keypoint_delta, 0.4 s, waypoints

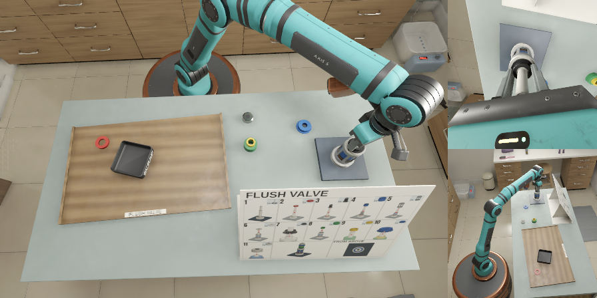R 366 673 278, 0 100 0, -92 0 -39, 36. Base. Camera 1688, -3 93 37, 100 3 0

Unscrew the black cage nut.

R500501500488500499511499499 B501499500
